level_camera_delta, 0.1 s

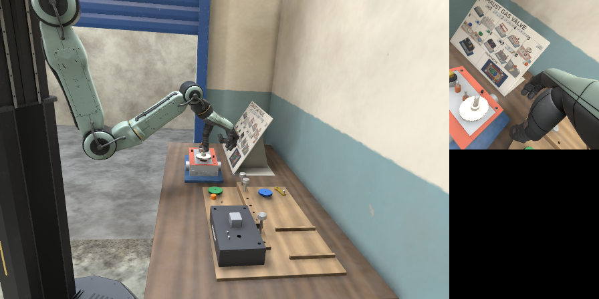R -2 382 1147, -1 99 12, 91 -4 40, 76, tips 20 10 149, 31 105 150, 8 107 150, -13 49 80. Base. Camera 1343, 2 32 95, 100 -7 0

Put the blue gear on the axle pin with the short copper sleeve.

R545502462496490499490t500503500i500495500m500490500r500500500 B500500500
